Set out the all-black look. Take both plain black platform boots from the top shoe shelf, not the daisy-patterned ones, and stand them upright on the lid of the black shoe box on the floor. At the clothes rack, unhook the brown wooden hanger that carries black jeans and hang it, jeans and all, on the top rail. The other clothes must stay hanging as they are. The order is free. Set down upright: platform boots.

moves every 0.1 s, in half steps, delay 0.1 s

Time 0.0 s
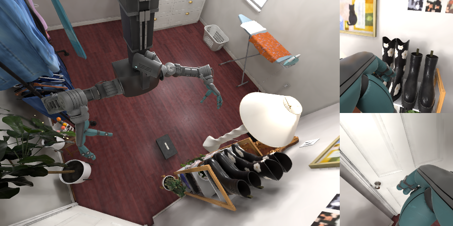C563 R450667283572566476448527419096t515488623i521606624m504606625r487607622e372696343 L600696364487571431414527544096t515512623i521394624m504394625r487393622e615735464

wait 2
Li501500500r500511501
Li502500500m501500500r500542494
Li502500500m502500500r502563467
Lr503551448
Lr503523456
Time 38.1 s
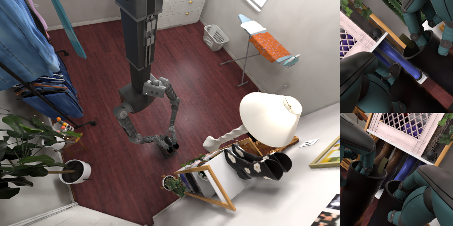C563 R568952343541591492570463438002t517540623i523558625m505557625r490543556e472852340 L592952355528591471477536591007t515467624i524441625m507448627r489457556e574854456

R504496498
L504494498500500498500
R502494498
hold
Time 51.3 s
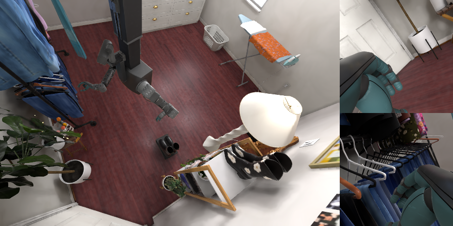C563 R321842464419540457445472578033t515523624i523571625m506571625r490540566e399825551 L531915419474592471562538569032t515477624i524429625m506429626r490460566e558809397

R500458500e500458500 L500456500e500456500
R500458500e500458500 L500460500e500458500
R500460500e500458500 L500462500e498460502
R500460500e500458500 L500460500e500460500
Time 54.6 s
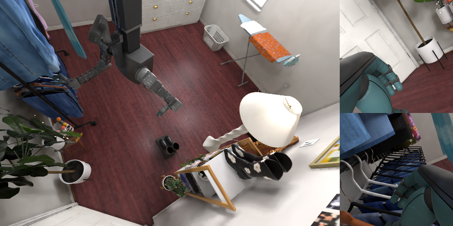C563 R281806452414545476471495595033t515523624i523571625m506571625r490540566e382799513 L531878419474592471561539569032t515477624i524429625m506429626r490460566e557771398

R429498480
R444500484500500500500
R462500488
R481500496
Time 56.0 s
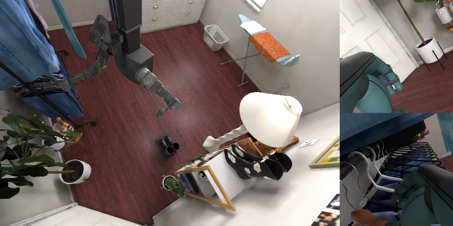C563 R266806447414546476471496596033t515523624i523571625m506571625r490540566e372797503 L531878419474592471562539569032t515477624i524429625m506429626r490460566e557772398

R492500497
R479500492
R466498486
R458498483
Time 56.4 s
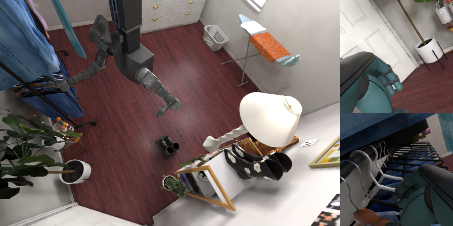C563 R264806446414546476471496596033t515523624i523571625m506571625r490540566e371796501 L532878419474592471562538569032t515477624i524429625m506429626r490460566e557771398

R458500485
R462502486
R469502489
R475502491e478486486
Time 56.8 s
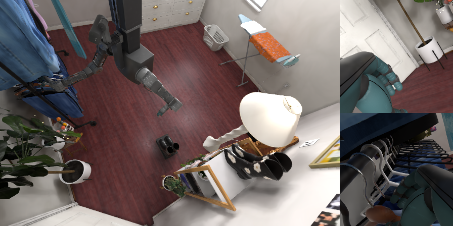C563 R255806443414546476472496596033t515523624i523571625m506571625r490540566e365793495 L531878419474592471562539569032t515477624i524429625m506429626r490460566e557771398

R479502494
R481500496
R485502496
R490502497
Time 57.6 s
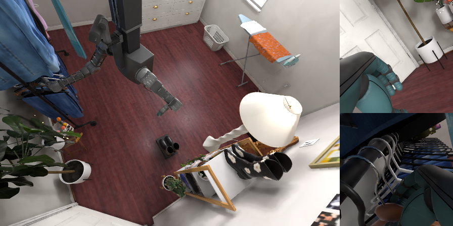C563 R250806441414546476471496596033t515524624i523571625m506571625r490540566e361790492 L531878419474592471562539569032t515477624i524429625m506429626r490460566e557771398

Ri500495500m500495500
Rt500504500i500494500m500495500
Rt500504500i500495500m500495500
Rt500504500i500494500m500495500
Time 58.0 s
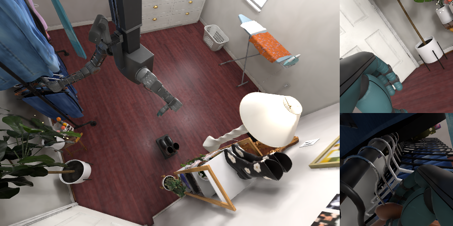C563 R250806441414546476471496596020t515529624i524564626m506564625r490540566e361790492 L531878419474592471562539569032t515477624i524429625m506429626r490460566e557771398

Rt500499500i500499500m500495500
Rm500495500
Rm500497500
Rt500506499i500496499m500500499r500500499
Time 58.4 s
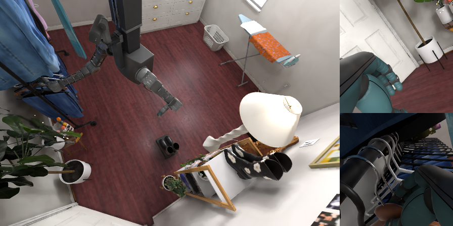C563 R250806441414546476471496596018t515528625i524562626m506559626r490540566e361790492 L531878419474592471562539569032t515477624i524429625m506429626r490460566e557771398

Rr500500498
Rr500500497
Rt500504499
hold
Rr500500499
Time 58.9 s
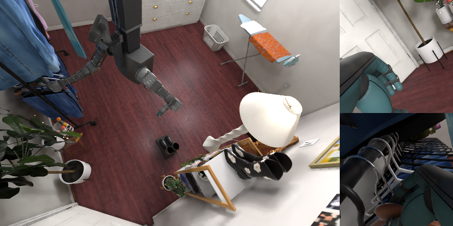C563 R250806441414546476471496596017t515529624i524562626m507560625r490540563e361790492 L531878419474592471562539569032t515477624i524429625m506429626r490460566e557771398

Rt500506499i499495499m500498500
Rt501514497i498492498m499494498r500501499
Rt502522493i498488496m499490496r500501498
Rt503527489i498485494m499488494r500500497
Rt503527489r500500497
R500498498t503528489i497483494m500488494r500501497
Rt503530487i496482493m499486493r500501497
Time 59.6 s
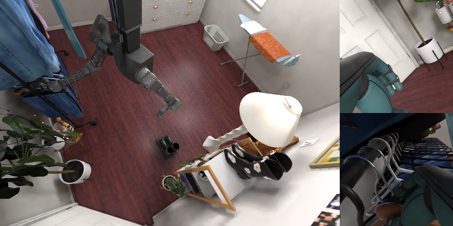C563 R250807441414546476471496596013t515531624i525561626m506559625r490541559e361790492 L532878419474592471562539569032t515477624i524429625m506429626r490460566e557771398

R500496496t503531487
R500496496498498502500r500501498
hold
R500496498
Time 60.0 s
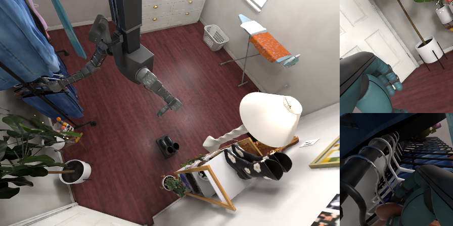C563 R250806440414545475471497596013t514532624i524561626m504558625r490543556e361790492 L532878419474592471562539569032t515477624i524429625m506429626r490460566e557771398

hold
R502492498500498500500
R504484498
R506476499
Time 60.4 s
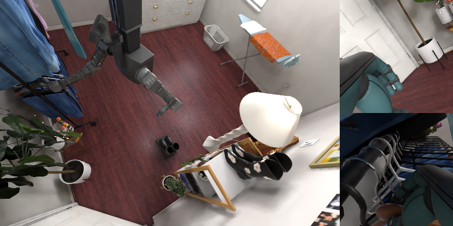C563 R250806440415545474470497595013t513531624i524560626m504559625r490543556e361791492 L532878419474592471562538569032t515477624i524429625m506429626r490460566e557771398

R506466501498500502500
R510464503
R515460504498500504500t507531487i497482493m501486493
R521464506
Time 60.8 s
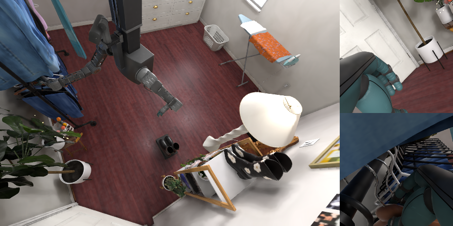C563 R252800440414544474470498595013t512531624i524560626m504559625r490543556e362791493 L532878419474592471562538569032t515477624i524429625m506429626r490460566e557771398

R527470509
R536480512500500502500
R546496515e523516530
R554508518e530518535
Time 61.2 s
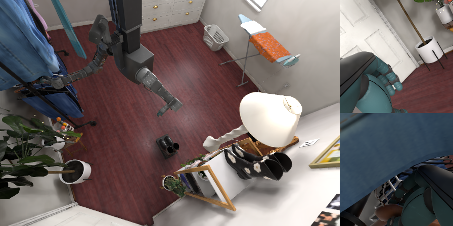C563 R259795443414543474470498595013t513531624i524560626m505559625r490543556e365793497 L532878419474592471562538569032t515477624i524429625m506429626r490460566e557771398

R563520521e541520540
R569526524e549518541
R575526526e551518545
R580522527t507532487e554516546
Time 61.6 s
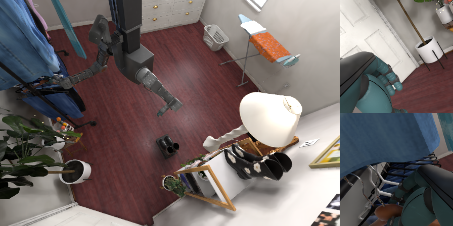C563 R273800447414543474470498595013t513531624i524560626m506559625r490543556e374797505 L532878419474592471562538569032t515477624i524429625m506429626r490460566e557771398

R586516529e558512548
R592508530e562508551
R596504531e562504551
R596502533e562500553
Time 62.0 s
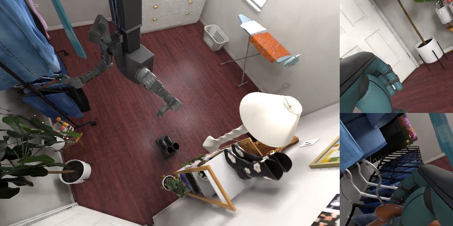C563 R292803454414543474470498595013t513531624i524560626m506559625r490543556e386800516 L532878419474592471562538569032t515477624i524429625m506429626r490460566e557771398

R596500533e562494553
R596502533t508532486i496481492m500486493e562490551
R596502533e560486552
R596500533e558482552
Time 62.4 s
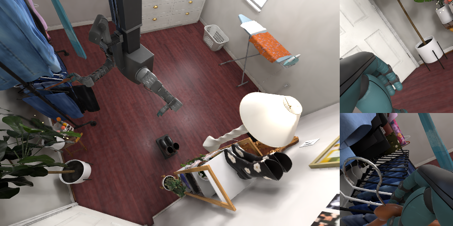C563 R313804461414543474470498595013t514531624i525560626m506559625r490543556e400799527 L532878419474592471562538569032t515477624i524429625m506429626r490460566e557771398

R596500533e564478549
R596500531502498502500e572472546
R598500533
R596500533
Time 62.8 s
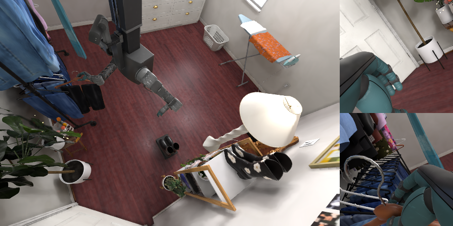C563 R331804467413542474469497595013t514531624i525560626m507559625r490543556e413794538 L532878419474592471562538569032t515477624i524429625m506429626r490460566e557771398

R586500531502500500500
R575498526e550464533
R563498521502500500500e541468526
R552498518502498500500e527472523
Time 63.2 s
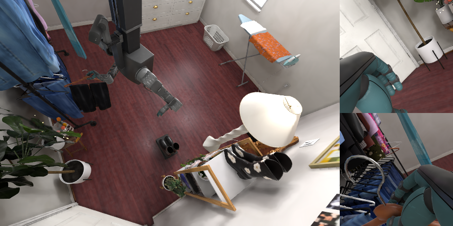C563 R350804473413542473469496595013t514531624i525560626m507559625r490543556e425786547 L531878419474592471562538569032t515477624i524429625m506429626r490460566e557771398

R538498514
R527498509t508532487
R515498504
hold
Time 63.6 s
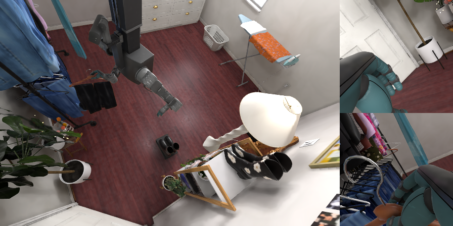C563 R359804476414543473468495595013t515531624i525560626m507559625r490543556e429781551 L531878419474592471562538569032t515477624i524429625m506429626r490460566e557771398

hold
hold
R500498500502502500500
hold
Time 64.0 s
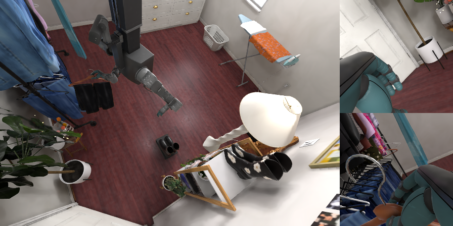C563 R359805476414543473468495595013t515531624i525560626m507559625r490543556e430781551 L532878419474592471562539569032t515477624i524429625m506429626r490460566e557771398

hold
hold
hold
hold
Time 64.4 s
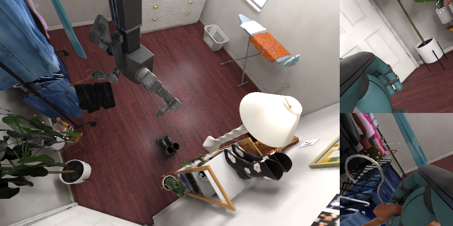C563 R359805476414543474469494595013t515531624i525560626m507559625r490543556e430781551 L532878419474592471562539569032t515477624i524429625m506429626r490460566e557771398

hold
hold
Rt508532486
hold
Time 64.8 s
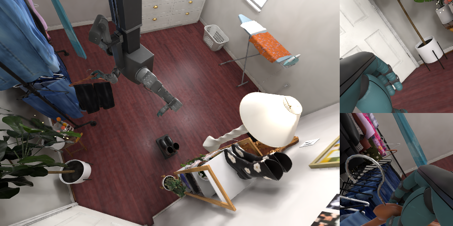C563 R359805476414543474469494595013t515531624i525560626m507559625r490543556e430781551 L532878419474592471562539569032t515477624i524429625m506429626r490460566e557771398

hold
hold
hold
hold
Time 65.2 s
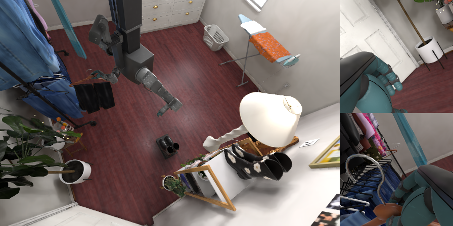C563 R359805476414543474468494595013t515531624i525560626m507558625r490543556e430781551 L532878419474592471562539569032t515477624i524429625m506429626r490460566e557771398

hold
hold
hold
hold
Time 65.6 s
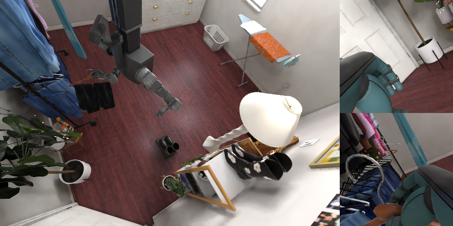C563 R359805476414543474468494595013t515531624i525560626m507558625r490543556e430781551 L532878419474592471562539569032t515477624i524429625m506429626r490460566e557771398

hold
hold
hold
hold
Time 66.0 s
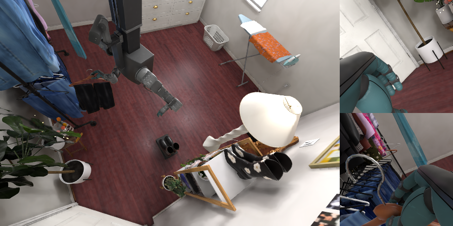C563 R359805476414543474468494595013t515531624i525560626m507558625r490543556e430781551 L532878419474592471562539569032t515477624i524429625m506429626r490460566e557771398

hold
Rt508532486i495480491
hold
hold
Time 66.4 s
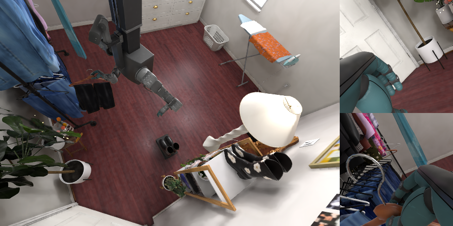C563 R359805476414543474468494595013t515531624i522560626m507558625r490543556e430781551 L532878419474592471562539569032t515477624i524429625m506429626r490460566e557771398

Ri499481492m499487493
hold
hold
hold
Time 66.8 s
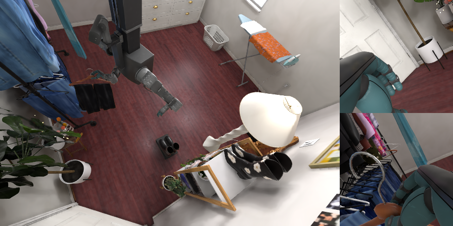C563 R359805476413543474469494595013t517531625i522560626m507558625r490543556e430781551 L532878419474592471562539569032t515477624i524429625m506429626r490460566e557771398

hold
hold
Rt505532486m499488494
hold
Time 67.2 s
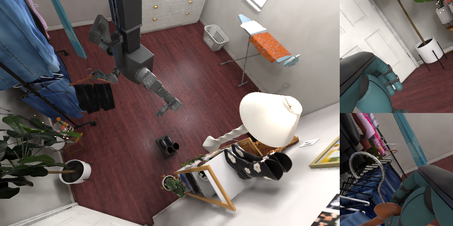C563 R359805476414543474469494595013t517531625i523560626m507557625r490543556e430781551 L532878419474592471562539569032t515477624i524429625m506429626r490460566e557771398

hold
hold
hold
hold
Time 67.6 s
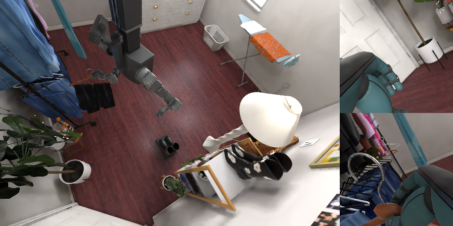C563 R359805476414543474469494595013t516531625i523560626m507558625r490543556e430781551 L532878419474592471562539569032t515477624i524429625m506429626r490460566e557771398

hold
hold
hold
hold
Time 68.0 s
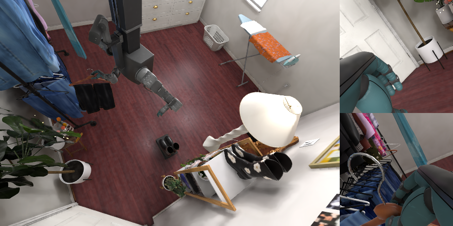C563 R359805476414543474469494595013t516531625i523560626m507558625r490543556e430781551 L532878419474592471562539569032t515477624i524429625m506429626r490460566e557771398

Rt505532486
hold
hold
hold
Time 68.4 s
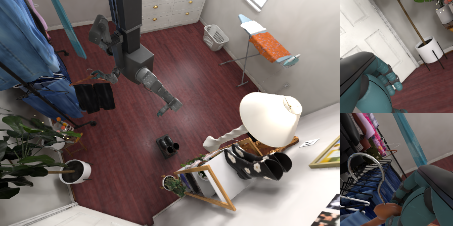C563 R359805476414543474469494595013t516531625i523560626m507558625r490543556e430781551 L532878419474592471562539569032t515477624i524429625m506429626r490460566e557771398

hold
hold
hold
hold
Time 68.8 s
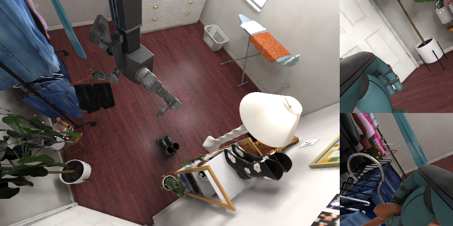C563 R359805476414543474469494595013t516531625i523560626m507558626r490543556e430781551 L532878419474592471562539569032t515477624i524429625m506429626r490460566e557771398

Rt504532487m498487493
hold
hold
hold
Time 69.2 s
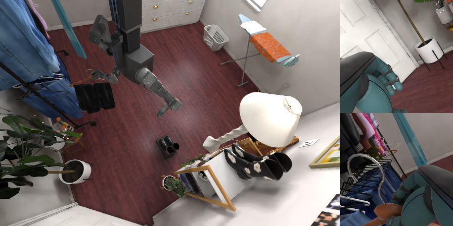C563 R359805476414543474469494595013t514531624i523560626m506558626r490543556e430781551 L532878419474592471562539569032t515477624i524429625m506429626r490460566e557771398

hold
hold
hold
hold
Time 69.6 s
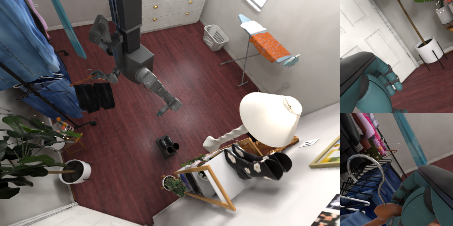C563 R359805476414543474469494595013t514531624i522560626m505558626r490543556e430781551 L532878419474592471562539569032t515477624i524429625m506429626r490460566e557771398

hold
hold
R514496498500496500500
R528496497500494500500
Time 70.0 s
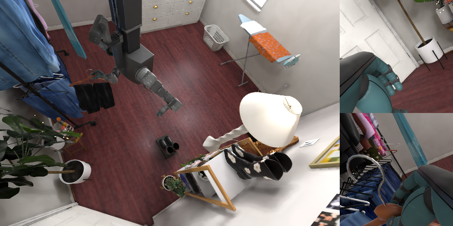C563 R359805476414543474468494595013t514531624i522560626m505558626r490543556e430781551 L532878419474592471562539569032t515477624i524429625m506429626r490460566e557771398

R544496497502492498500
R554498494502488498500
R559498491502488498500
R559498491502488498500
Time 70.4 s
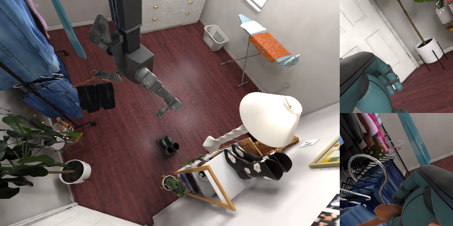C563 R369805475416544467461494592013t514531624i522560625m505558626r490543556e431778554 L532878419474592471562539569032t515477624i524429625m506429626r490460566e557771398

R560496493502488496500
R560496493502486496500i498482493
R560498493502486498500
R559498491502488498500
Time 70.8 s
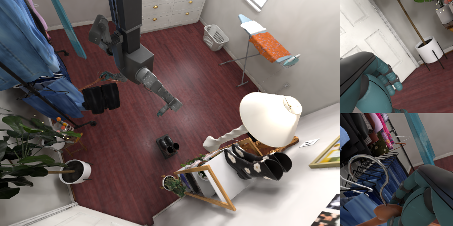C563 R382805472421546460452494588013t513531624i523560625m505558626r490543556e434774557 L531878419474592471562539569032t515477624i524429625m506429626r490460566e557771398

R551496492502490498500
R544496495500490498500
R532498496500492498500t508531487m500485492
R522498498
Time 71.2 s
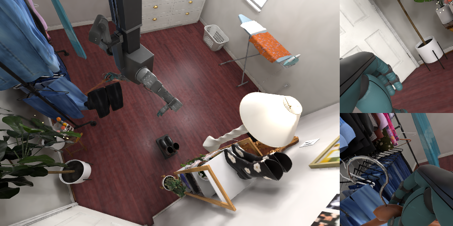C563 R392804471425547454446494584013t512531624i523559626m506559626r490543556e435771558 L532878419474592471562539569032t515477624i524429625m506429626r490460566e557771398

R512498499
hold
hold
hold
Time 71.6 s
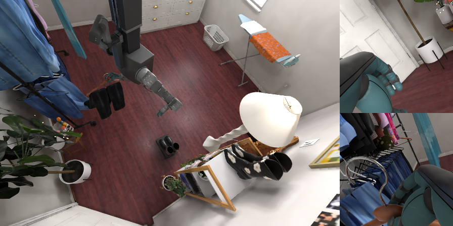C563 R394805470425548454445494583013t513531624i523559625m507559626r490543556e435771558 L532878419474592471562539569032t515477624i524429625m506429626r490460566e557771398

hold
Rt509532487i497483493m498484491
hold
hold
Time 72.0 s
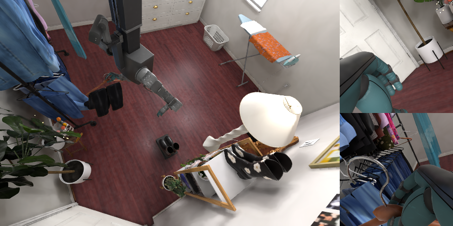C563 R394805470425548454445494583013t513531624i523559626m505559626r490543556e435771559 L531878419474592471562539569032t515477624i524429625m506429626r490460566e557771398

hold
hold
hold
hold
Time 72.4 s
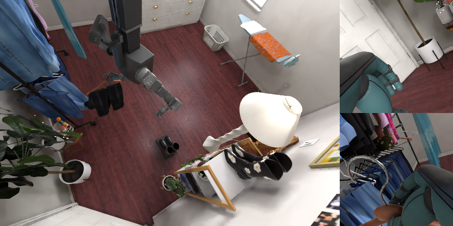C563 R394805470425548454445494583013t513531624i523560626m504559626r490543556e435771558 L531878419474592471562539569032t515477624i524429625m506429626r490460566e557771398

hold
hold
Rt510532487
R502496502
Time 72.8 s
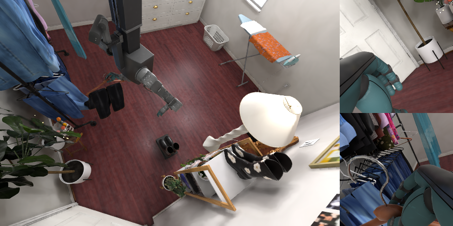C563 R394805470425548454445494583013t513531624i523560626m504559626r490543556e435771558 L531878419474592471562539569032t515477624i524429625m506429626r490460566e557771398

hold
hold
hold
hold
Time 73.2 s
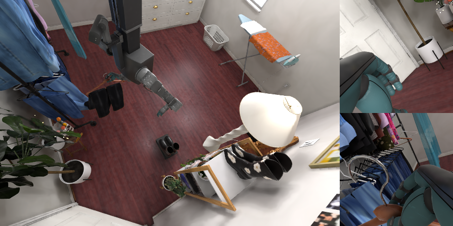C563 R394805470425548454445494583013t513531624i523560626m504559626r490543556e435771559 L531878419474592471562539569032t515477624i524429625m506429626r490460566e557771398

hold
hold
hold
hold
